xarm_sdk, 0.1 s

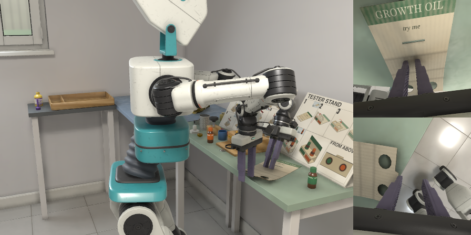R 348 -76 28, 3 2 -100, -80 -60 -3, 46. L 478 34 17, -33 -25 -91, 60 -80 0, 15. Base. Camera -65 -1297 587, 12 96 -26, 99 -13 0
right.set_servo_cartesian([348.3, -76.3, 28.4, -178.1, -0.1, -53.1])
right.set_gripper_position(304)
left.set_servo_cartesian([478.4, 33.6, 17.0, 179.9, 24.7, 37.0])
left.set_gripper_position(101)
base.move(0.0, 0.0, 0.0)

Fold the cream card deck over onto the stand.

right.set_servo_cartesian([357.6, -70.7, 40.3, -171.9, 0.0, -53.1])
right.set_gripper_position(315)
left.set_servo_cartesian([477.2, 33.1, 11.0, 179.9, 24.8, 37.0])
